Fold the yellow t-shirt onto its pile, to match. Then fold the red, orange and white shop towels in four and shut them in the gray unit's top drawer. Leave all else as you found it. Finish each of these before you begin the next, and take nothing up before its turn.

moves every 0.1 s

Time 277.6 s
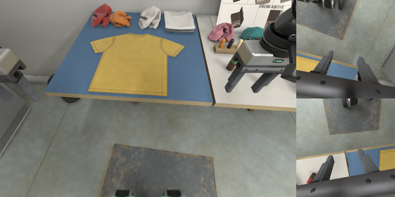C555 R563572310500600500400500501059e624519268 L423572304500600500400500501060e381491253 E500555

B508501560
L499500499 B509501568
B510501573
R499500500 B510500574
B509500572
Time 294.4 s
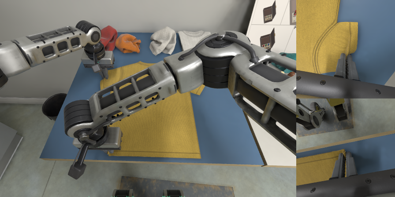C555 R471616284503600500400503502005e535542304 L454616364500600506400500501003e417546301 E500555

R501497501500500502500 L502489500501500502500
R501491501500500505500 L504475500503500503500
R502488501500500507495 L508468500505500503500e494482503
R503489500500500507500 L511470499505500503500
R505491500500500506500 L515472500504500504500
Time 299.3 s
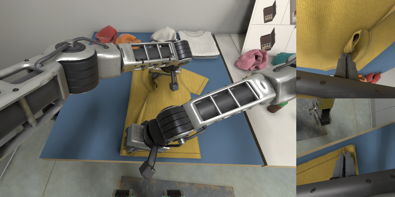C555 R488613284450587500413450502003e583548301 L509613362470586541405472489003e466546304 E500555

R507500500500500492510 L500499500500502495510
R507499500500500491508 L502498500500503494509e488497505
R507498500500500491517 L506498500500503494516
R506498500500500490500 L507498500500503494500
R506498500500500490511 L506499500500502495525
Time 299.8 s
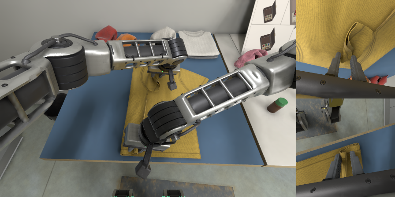C555 R491613284466594500406466502033e577543304 L511612362481589542402482494036e460545306 E500555

R505498500500500490500 L506499500499502495500
R506498500499500491511 L507499499499503495513
R506497500499500491500 L506498500500503494500
R506497500500500491500 L506498500500502495500
R503498500500500494500 L504499500500501497500
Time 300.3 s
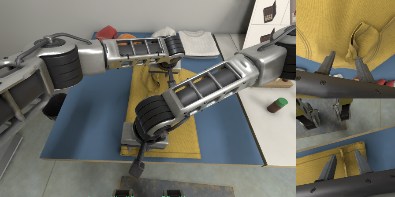C555 R494611284482598500402482502045e571539307 L514611362491590542400491498050e457545306 E500555

L502500500
hold
hold
R504503500500500495500 L503501499501501498497
R507506500500500490500 L507503499502502495495
R507507500500500488500 L508504499502503494500
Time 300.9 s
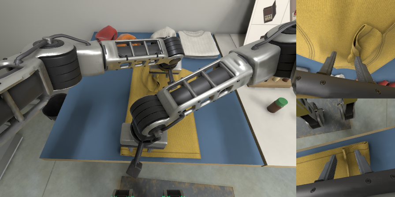C555 R496612284489599500401489502045e567538308 L516611362495590544400495499045e456546306 E500555

R508506500500500489500 L508504498502503495500
R510504500500500493500 L511503498501502496500
R511501500500500498497 L513502500501501497500
R512500499500500500500 L515500500500501498500
R512501499 L515500499500501498497
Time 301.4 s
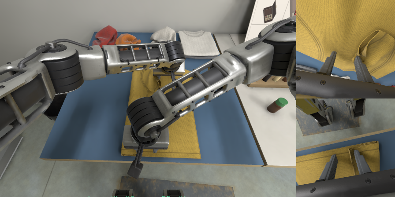C555 R501614283500600499400500502042e566538308 L522613362503589545400502503045e457548305 E500555

R512501500 L514501500500501498500e512498499
R512500500 L515501500500501498500
R512500500 L515500500500501498500
R511501500500500500497 L515501499500501498500
R511501500500500500497 L514501500500501498500
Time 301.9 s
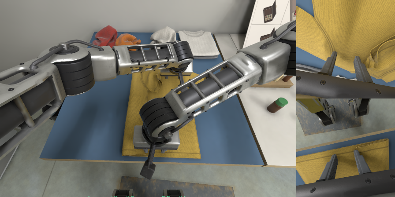C555 R507614283500600500400500502039e572537307 L530613361507589545400505504042e464548304 E500555

R512498500 L513499499500501498497
R516488503 L508490493
R519477506 L502479486
R520471508 L498473483
R519473507 L498475484
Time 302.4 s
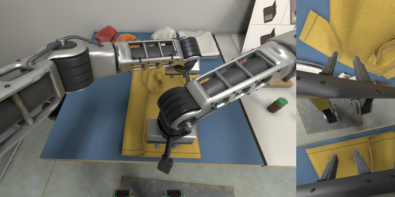C555 R516606285499600500400499502039e582530305 L533606356509589545400507505039e462545305 E500555

R512483505 L499485490
L499494497500500500500
hold
L500500500
R503500501 L499500498
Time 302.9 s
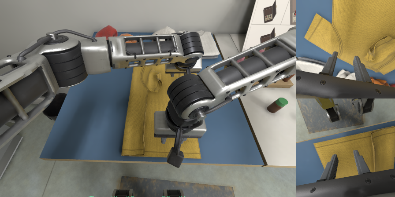C555 R519602287500600500400500502039e586527304 L532602354509589545400507505039e460544306 E500555

R517497507 L492497492497500501500e492494503
R533494513 L484495485495500501500
R541492516 L481492482494499502500
R542492517 L480492480494499502500
R541492517e538489468 L480492481494499502500
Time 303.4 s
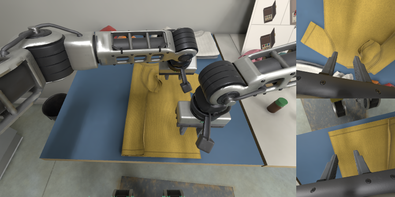C555 R535599293499600500400499502039e604522293 L525599347507592538400506504039e452542308 E500555

R541492517e533490467 L480493481494499502500
R541492517e530491466 L480493481494500502500
R542493517e527496465 L480492481494500502500
R541493517 L480492481494499502500
R541492516 L481492481494499503500
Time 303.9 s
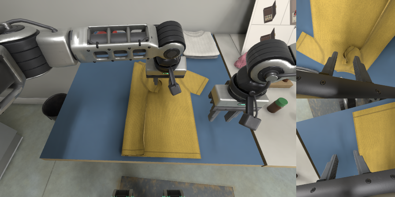C555 R557595302499600499400499502039e621519274 L514595336503596529400503503039e441540308 E500555

R541492517 L481493481494499503500
R538493518 L482494480493499502500
R524498526 L493499474493500501500
R508504534501500499500 L505504468494500501500
R499508537502500499500 L511507466494500501500e510506500
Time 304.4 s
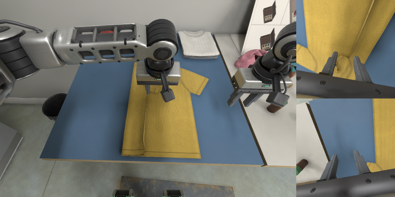C555 R572593315500600500400500502039e624519268 L509593323500598518400500502039e437541308 E500555

R497507537e485496526 L511508465494500500500e510505500
R497506538502500500500 L511508464494500500500
R498506538502500500500 L511507464494500500500
R499508537502500500500 L512507465494500500500
R499507537 L512507465494500500500
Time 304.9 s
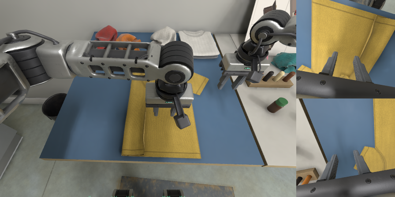C555 R571597334500600503400500502039e616519281 L515597304500600507400500502039e443545307 E500555

R498507538502500500500 L511507465494500500500
R497508536 L512508466495500500500
R496511529 L519511473497500501500
R494515522501500501500 L527515480
R493517518501500502500 L532517484500500501500
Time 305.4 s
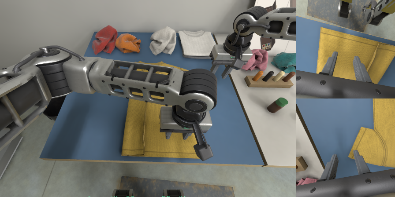C555 R569602351499600504400499502039e606523292 L524602289499600500400499502039e455551304 E500555

R493518517501500502500 L532518485500500501500
R492517517 L531517485500500502500
R493516516500499501500 L529516486
R495510511 L519510491
hold
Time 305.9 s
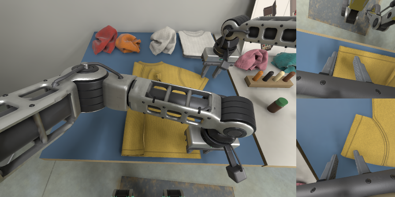C555 R565611359497600504400497501039e598529297 L539611282496600500400496502039e471555298 E500555

hold
hold
R501504501 L500504500e500498501
R501508502499501500497 L501508500500500500497
R500511502 L501510500
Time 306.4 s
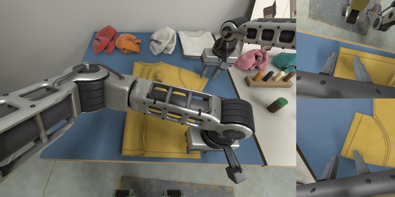C555 R565612360497600504400497502036e597530298 L539612282496600500400496502036e471555298 E500555

R500510502499500500500 L500510500
R500508501 L500508499
R500505501 L500506499
R500504501 L500504500
R500504500 L500504500
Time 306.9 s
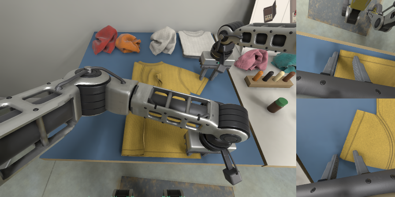C555 R565616361497600503400497502036e595533299 L539616282496600500400496502036e471557298 E500555

hold
hold
hold
R499501500500500500495 L499502500500500500494
R497501500500500500489 L497502501500500500488
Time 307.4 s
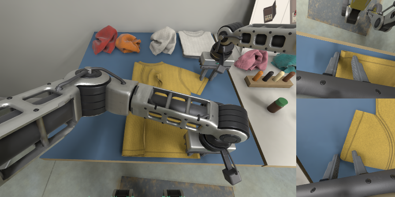C555 R565616361496600503400496502025e595533299 L539616282496600500400496502025e471557298 E500555

R496502500 L496502501
R497502500500500500493 L496502501500500500494
R497502500 L496502501
R497502500500500500495 L496502501500500500494
R496502500e497498502 L496502501
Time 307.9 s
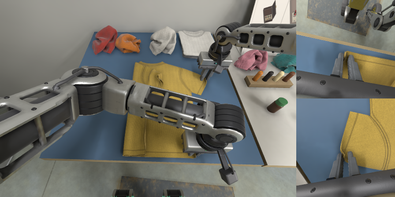C555 R563616361496600503400496502013e595533299 L537616282496600500400496502012e470557298 E500555

R497502500500500500496e497496502 L496502501500500500496
R496502500e497499502 L496502500
R497502500499500500495 L496502500500500500495
R497502500 L496502500
R498502500 L497502501
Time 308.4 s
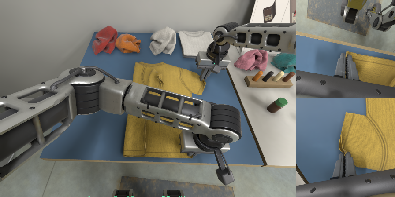C555 R562617361496600503400496502003e593533300 L536617282497600500400497502004e468557299 E500555

R498502500
L498502501
hold
hold
hold
R498486500502500499500 L499497501500499498500
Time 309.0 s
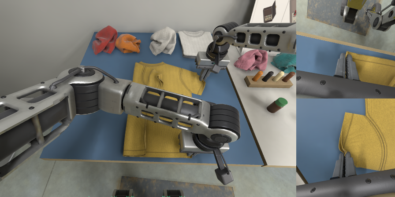C555 R562617361496600503400496502003e593533300 L536617282497600500400497502004e467557299 E500555

R496471500505500498500 L499491501500499495500
R492463500506500497500 L498488500500500494500
R487466499505500497500 L496488500500500494500
R482469501504500497500 L494490500500500494500
R478472501504500497500 L493491500499500494500
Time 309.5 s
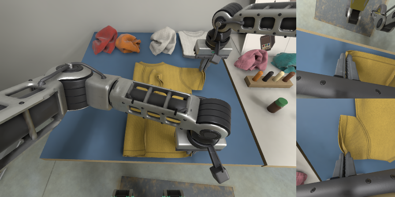C555 R556600361501599512400501502003e596523299 L534611282507600500400507502004e461557301 E500555

R474475500505500497500 L493492500499500493500
R470477500505500497500 L492493500500500493500
R467481501505501497500 L491495500500500494500
R465485501505501497500 L490495500500500494500
R464489500505500498500e475490510 L489496500500500494500
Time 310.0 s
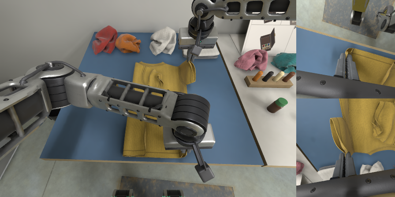C555 R540589361507598521400506504003e588516303 L529608282518598500402518502004e450557302 E500555

R463492501505500498500 L489497500500500494500
R462497501505501497500 L489499500500500494500
R462502501505501497500 L490500500500500493500
R463506500505501497500 L490502500499500493500e476501497
R465510500505500498500 L490502500499500494500
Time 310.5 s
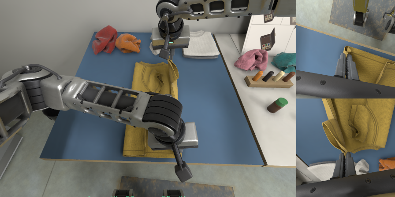C555 R520588361512595529401511506003e571514308 L524607282530595499405530502004e438559301 E500555

R467514501506500498500 L490503501500500494500
R469517501506501498500 L491505500500500494500
R472521500505501497500 L492506500500500493500
R476524500505501497500 L493507500500500493500
R481526500505501497500 L495507500500500494500
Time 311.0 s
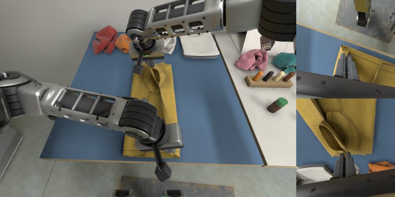C555 R504598362517591538401515508003e554521310 L519609282541591499409541502004e426561297 E500555

R485527501505501498500 L496508500500500494500
R489529501505501498500 L497508500500500494500
R493528500505501498500 L498508500500500494500
R497518499 L499505500500500496500
hold
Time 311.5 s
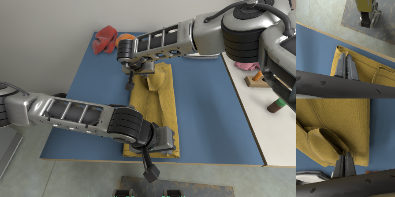C555 R499611362521587545402518511003e545530308 L518613282550587499413550502004e419563292 E500555

hold
hold
hold
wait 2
R498502500501499501500 L496500500500500504500
R495503500501498503510 L492501500500500508510
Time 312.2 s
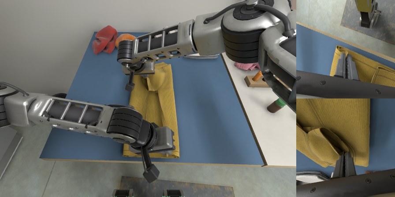C555 R499611362520587545402517511003e545530309 L517613282548588499412548502004e419563293 E500555

R494502500500498505509 L491500500500500512508
R494500500500497506512 L493499501500500515511
R494500500500496507500 L494498500500500517500
R494499501500496507518 L494498500500500517514
R493499501500496507500 L493498500501500517500e528489513
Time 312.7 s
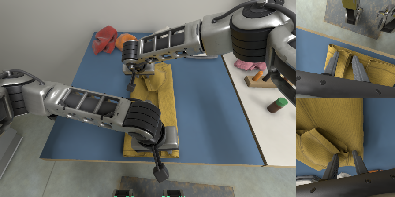C555 R496612362508588546400506505034e549530309 L513613282523597499403523502034e430559299 E500555

R493499500500496507497 L493498501501500516500
R494500500500497507500 L494500500500500516500
R493501500500497507497 L495502500500500516496
R493501500500497506500 L494502500500500515500
R492501499500497506500 L494502500500500514500
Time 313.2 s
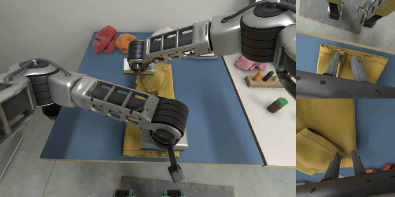C555 R492612362494588547400494499028e554530309 L510613282494600500400494502030e444556303 E500555

R491501500500498504500 L492501500500500510500
R489501500500498502500 L491501500
R487501500500499501500 L489501501500500501500
R487501500500499501503 L489501500500500501500
R488501500 L490500500
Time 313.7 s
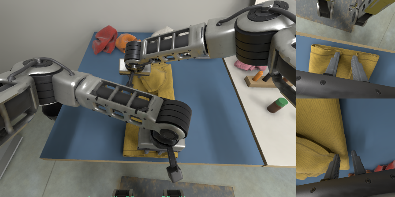C555 R486612362489588546401489496030e551532309 L505613282484599500401484502030e445555303 E500555

R488500500500500501500 L490500500500500501500
R487500500500500501500 L490500500500500501500
R489499500500499501500 L489499501500501501503
R495488497499499501500 L486492502500505497500
R502476494497500501505 L482484502499509493506
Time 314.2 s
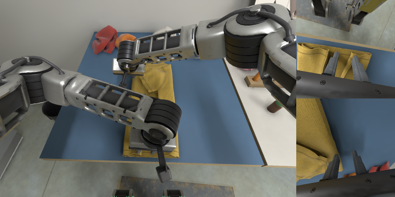C555 R481611361487588546401488495031e548532309 L499612282485599501401485505033e438554303 E500555

R506469492497500500500 L480479502499511491500e461482500
R508471491496500500500 L481480503499512491500
R517481490496501499500 L487488502499514494500
R527491489497501499500 L494496501500516497500
R533496488497500499500 L498500501501517498500
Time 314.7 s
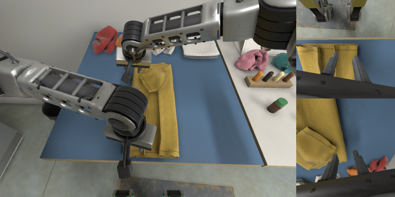C555 R488599356488591540401488497036e558523310 L491605284498600501404498529036e423547302 E500555

R534496487496500498500 L498500501501517498500
R533496487496501498500 L497500501501517498500
R532496487497501498500 L498500501501517498500
R533496487497501498500 L499500501501517498500
R533496488496500498500e526489493 L498500501501517498500
